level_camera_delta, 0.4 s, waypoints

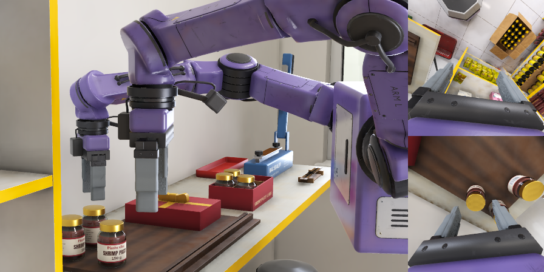R -232 319 1416, 0 100 1, 38 1 -93, 68. L -70 215 933, 0 100 0, -7 0 -100, 94. Base. Camera 1290, 0 14 99, 100 -1 0

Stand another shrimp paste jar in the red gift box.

R501537502 L500500501 B500500500
